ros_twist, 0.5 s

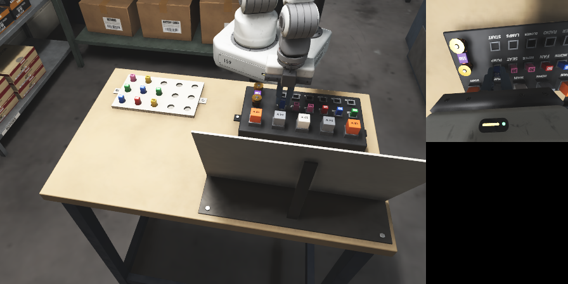R 357 235 86, 0 0 -100, -38 93 0, 13. Base. Camera 1002 433 679, -54 -36 -76, -53 85 -2

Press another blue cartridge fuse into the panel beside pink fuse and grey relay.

twist: {linear: {x: 0.000, y: -0.001, z: -0.040}, angular: {x: 0.00, y: 0.00, z: -0.01}}
gripper: {position: 0.000}
cmd_vel: {linear: {x: 0.000, y: 0.000}, angular: {z: 0.000}}
